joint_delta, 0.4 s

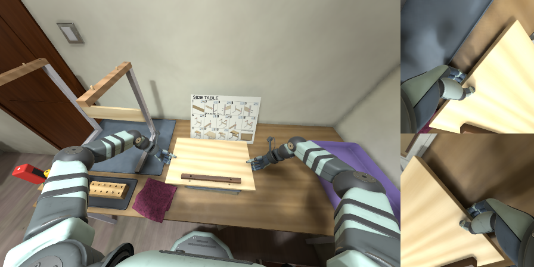R joints 76 43 80 59 56 -33 21, 543 -228 52, 0 95 -32, 0 -32 -95, 11, tips 13 38 103, 17 61 106, 3 61 106, -11 62 103. L joints 80 44 69 68 41 -35 33, 539 189 51, 1 -96 -29, -2 -29 96, 12, tips 13 -38 103, 18 -63 106, 3 -62 106, -11 -63 103. Torso joints 727. Base. Head 6 48. Camera 146 -4 719, 66 7 -75, 10 -100 -1

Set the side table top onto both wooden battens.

R503504500506504502502490t507538469i499467485m501481492r501490497 L504502500504503501501488t507462469i499532487m501518493r501509498 B500500500
